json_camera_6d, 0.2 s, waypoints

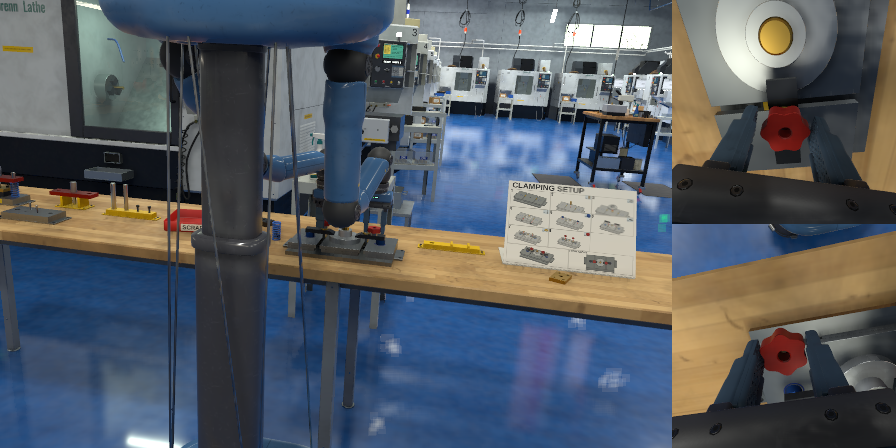R 122 15 1735, -6 96 27, -98 -11 18, 43. L -40 -6 1912, -6 96 27, -47 21 -86, 52. Base. Camera 600, 5 -96 -27
{"right": {"position": [0.122, 0.015, 1.735], "rotation": [-0.204, 0.252, -0.946, -0.977, -0.109, 0.182], "gripper": 0.043}, "left": {"position": [-0.040, -0.006, 1.912], "rotation": [0.882, 0.173, -0.438, -0.467, 0.210, -0.859], "gripper": 0.052}, "base": [0.000, 0.000, 0.000]}

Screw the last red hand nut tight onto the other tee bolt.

{"right": {"position": [0.122, 0.015, 1.735], "rotation": [-0.204, 0.252, -0.946, -0.977, -0.109, 0.182], "gripper": 0.033}, "left": {"position": [-0.040, -0.006, 1.912], "rotation": [0.998, 0.064, -0.022, -0.038, 0.262, -0.964], "gripper": 0.052}, "base": [0.000, 0.000, 0.000]}
